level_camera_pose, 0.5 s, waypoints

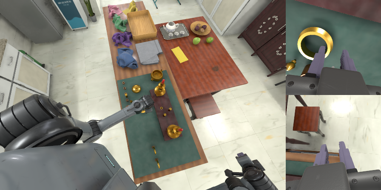R 531 660 -102, 50 82 26, 46 0 -89, 26. L 32 873 216, 0 100 0, 29 0 -96, 36. Base. Camera 977, 0 93 37, 100 0 0
R633665225550582526546500411026 L508718304500600500529500404036 B500500500

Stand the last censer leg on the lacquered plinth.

L470716333500600500566500425036
